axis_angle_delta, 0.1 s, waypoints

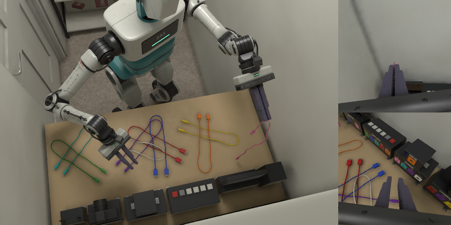R 474 -418 972, 63 11 -77, 17 -98 0, 18. L 704 11 1305, 87 -28 -41, -31 -95 -1, 3. Base. Camera 738 -526 2255, -25 28 -93, 64 76 5

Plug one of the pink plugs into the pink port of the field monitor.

right position: 0.0 0.0 0.0; rotation: 0.22 -0.82 -0.52 0.7
left position: -1.6 -2.3 -3.5; rotation: 0.03 0.64 -0.77 1.5; gripper: 0.0
base: 0.0 0.0 0.0
